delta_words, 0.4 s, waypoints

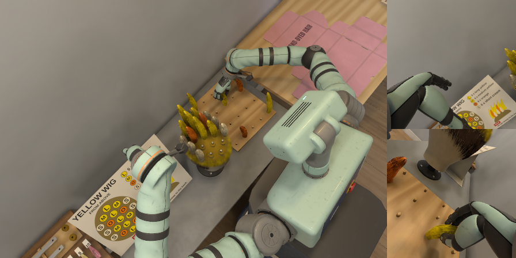R -12 1213 702, 4 100 2, -82 5 -58, 14, tips 13 27 103, 20 54 104, 6 53 105. L -217 762 252, 0 100 0, 79 0 -61, 81, tips 13 10 103, 18 -89 104, 3 -90 105. Base. Camera 1302, -11 91 41, 99 12 0

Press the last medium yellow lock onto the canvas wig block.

R right 4 up 79 near 11 tipaway 0 close 14t501514496i499494499m499492496 L right 0 tipaway 0 B500500500
